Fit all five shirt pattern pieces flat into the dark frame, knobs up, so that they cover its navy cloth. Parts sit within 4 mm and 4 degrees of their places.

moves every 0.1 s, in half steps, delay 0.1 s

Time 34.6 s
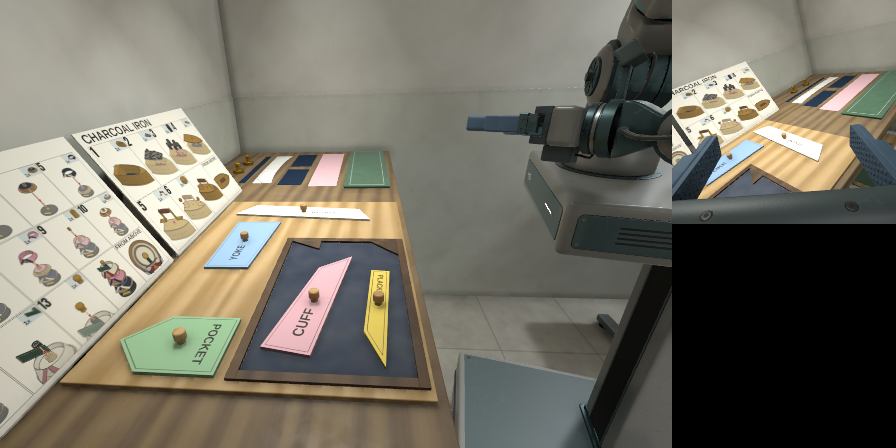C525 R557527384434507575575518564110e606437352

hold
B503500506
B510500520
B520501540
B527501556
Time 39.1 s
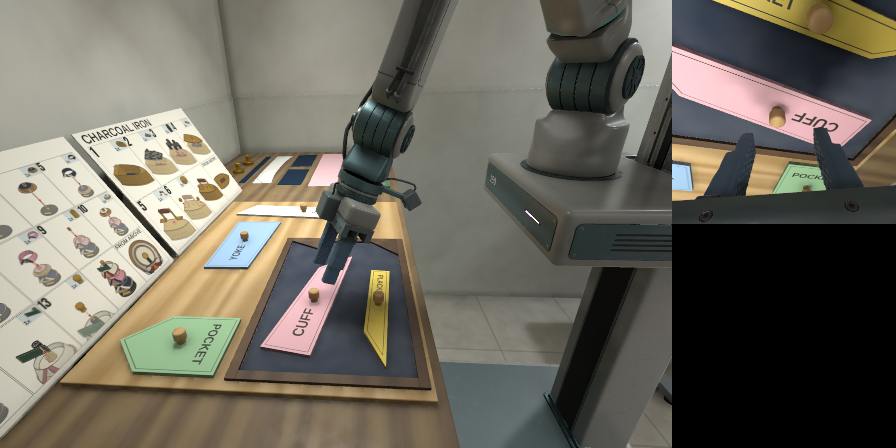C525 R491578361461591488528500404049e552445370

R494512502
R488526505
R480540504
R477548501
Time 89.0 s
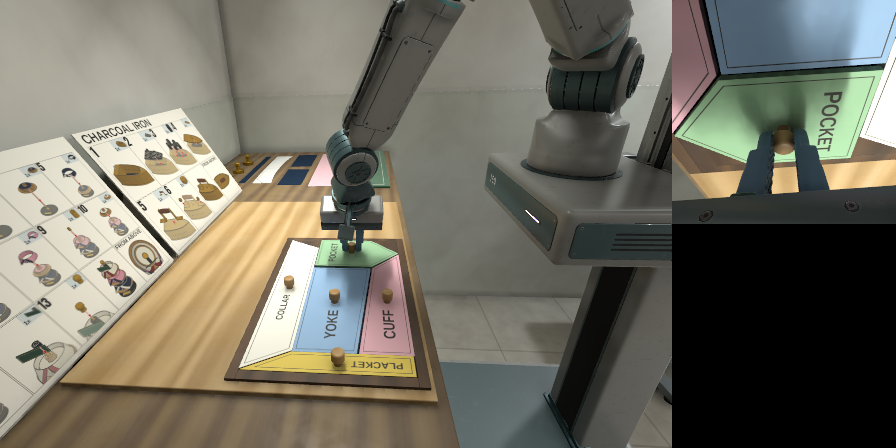C525 R504590401502590543400500504017e545463354

hold
hold
R500502500500500500517
hold
hold
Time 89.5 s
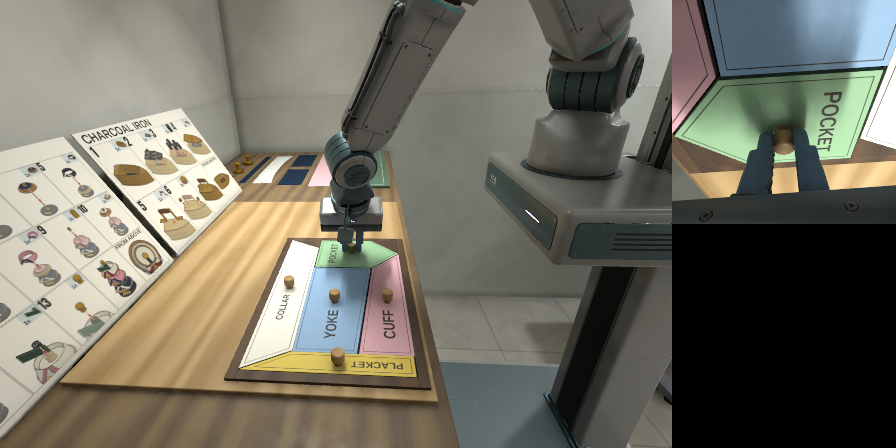C525 R504590401502590543400500504034e545464354

hold
R500492497500500500516
R501480492
R499456480
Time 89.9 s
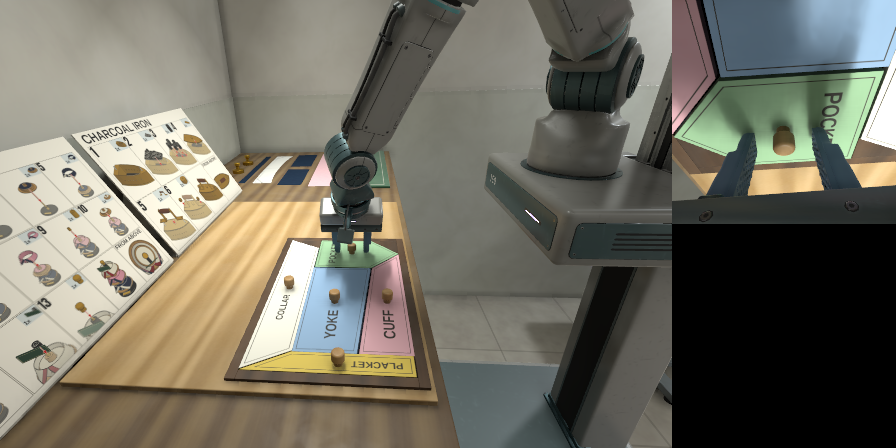C525 R504589401502590543400501504050e547462353

R497428466
R496408456
R499402453
R499418462
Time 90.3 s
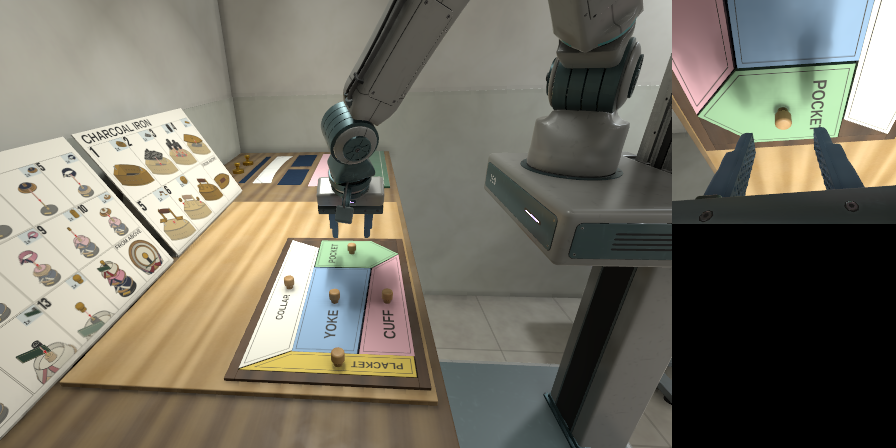C525 R504571392502590543400500504050e558451353

R499444474
R498470486
hold
hold
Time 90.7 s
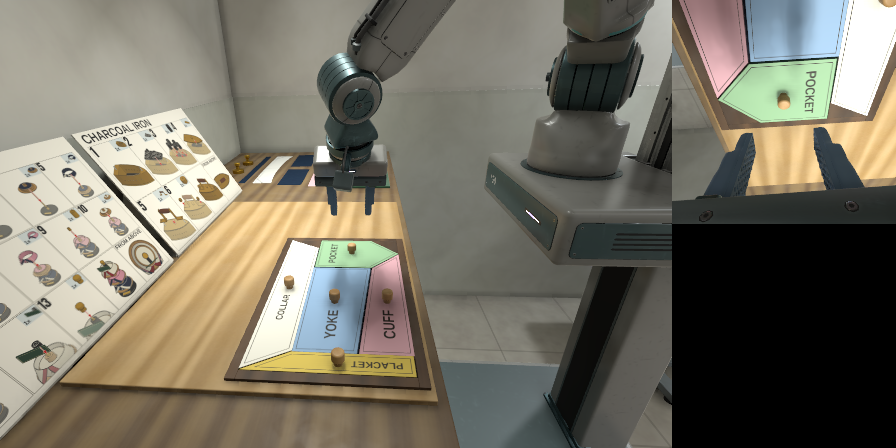C525 R503563388502590543400500504050e563447354

R500500500
hold
hold
hold
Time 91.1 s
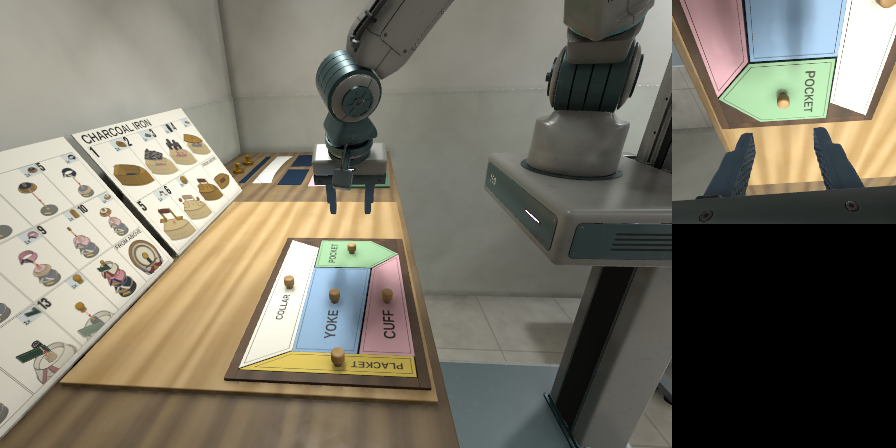C525 R503563388502590543400500504050e563447354

hold
hold
hold
hold
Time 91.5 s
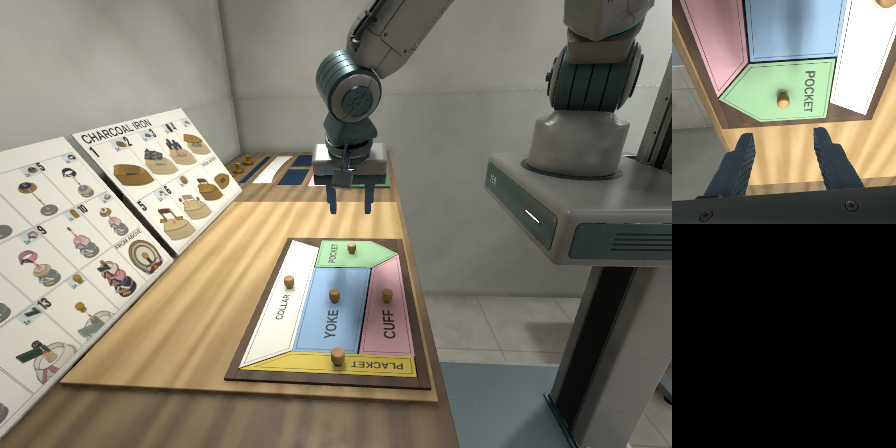C525 R503563388502590543400500504050e563447354

done
